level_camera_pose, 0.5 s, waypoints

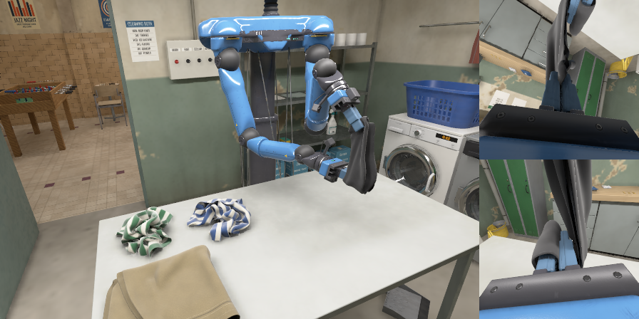R 374 426 800, 64 12 -76, -74 -16 -65, 8. L 362 253 830, 37 70 -61, 74 17 65, 7. Base. Camera 1476, -1 39 92, 100 3 0
R593606450564512424426484435008 L590563458537570439574517565007 B500500500

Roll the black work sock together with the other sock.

R593607450568509427427518434000 L594567460535566434568531567005
